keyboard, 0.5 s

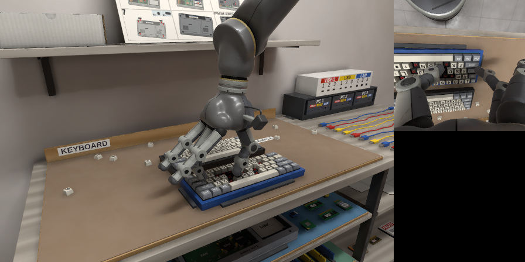R 49 278 498, -12 99 -6, -88 -14 -45, 70, tips 0 -48 174, 30 125 157, 0 46 177, -30 124 157. Base. Camera 352, -1 35 94, 100 2 0

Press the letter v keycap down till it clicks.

> f25
